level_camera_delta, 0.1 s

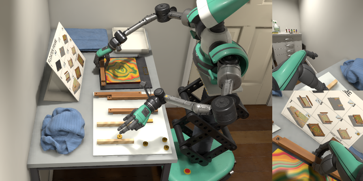R -122 1251 1752, -1 100 -8, -99 -2 -12, 19, tips 16 29 124, 24 63 125, 7 64 125, -10 43 56, -22 41 51. L 19 1148 1159, -74 67 -9, 16 30 94, 96, tips 15 12 123, 24 -106 124, 6 -106 126, -10 -40 67, -21 -39 59. Base. Camera 1300, 4 63 78, 100 -7 0

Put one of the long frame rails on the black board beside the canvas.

R500505500500500500486t502515495i499492498m500493497r500500500l500500500 L500500500500500500499t500500500i500500500m500500500r500500500l500500501 B500500500
